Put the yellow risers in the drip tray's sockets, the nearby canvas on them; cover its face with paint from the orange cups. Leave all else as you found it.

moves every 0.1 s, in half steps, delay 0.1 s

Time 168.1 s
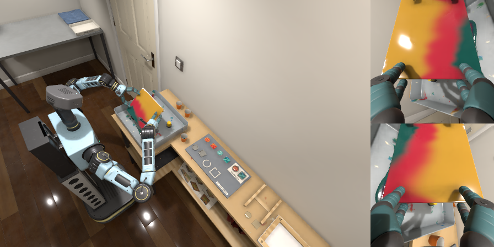C553 R467751441500557582558433547100t519442631i519558631m481558631r481442631e467745323 L428751489580557483442567453100t519558631i519442631m481441631r481558631e317752514

Lm500503501r500497501
hold
hold
hold
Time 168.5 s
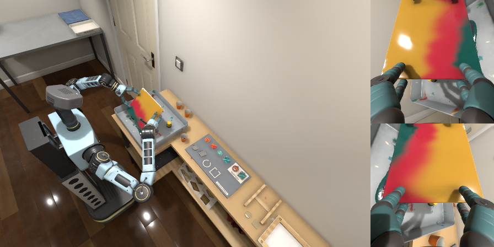C553 R467751441500557582558433547100t519442631i519558631m481558630r481442631e467745324 L428751489580557483442567453100t519558631i519442631m481442631r481558631e317752514

Rm500497502
hold
hold
hold
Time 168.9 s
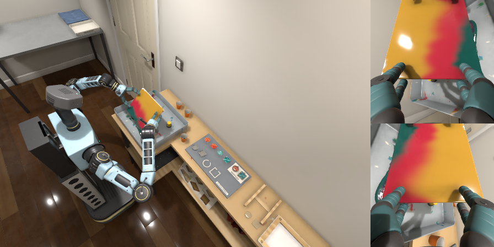C553 R467751441500557582558433547100t519442631i519558631m481558631r481442631e467745323 L428751489580557483442567453100t519558631i519442631m481442631r481558631e317752514

hold
Lr500497502
hold
hold
